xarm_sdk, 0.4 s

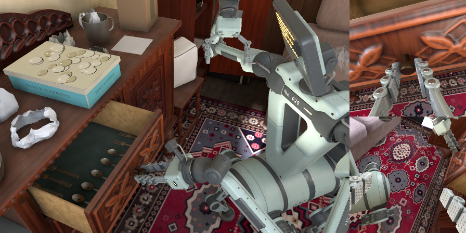R 266 -210 978, 35 70 -63, 90 -43 2, 116. L 640 4 819, 60 -60 -53, -71 -71 0, 26. Camera 737 487 1487, -27 -69 -67, -93 37 0
right.set_servo_cartesian([266.3, -210.0, 977.8, 177.8, -51.0, 66.4])
right.set_gripper_position(850)
left.set_servo_cartesian([639.8, 3.7, 819.2, -180.0, -58.1, -45.1])
left.set_gripper_position(194)

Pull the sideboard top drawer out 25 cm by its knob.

right.set_servo_cartesian([266.1, -209.8, 978.0, 177.7, -51.0, 66.4])
left.set_servo_cartesian([601.2, 42.3, 818.2, -180.0, -57.5, -45.0])
left.set_gripper_position(3)
